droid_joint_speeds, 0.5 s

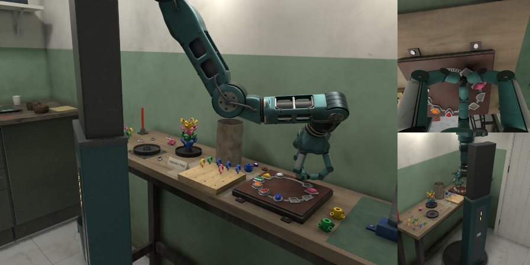R joints 39 25 71 39 -111 75, 439 -211 896, 0 1 -100, -25 -97 -1, 17, tips 0 -17 136, 14 8 136, -15 9 136. Torso joints 791. Base. Camera -209 -783 1254, 43 86 -27, 90 -44 3

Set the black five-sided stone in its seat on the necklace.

[0.01, 0.04, -0.08, -0.02, 0.02, -0.05, 0.98, 0.000, 0.000, 0.000, -0.001, 0.003, -0.001, 0.002, 0.002, -0.001, 0.000, 0.000, 0.000, 0.000]
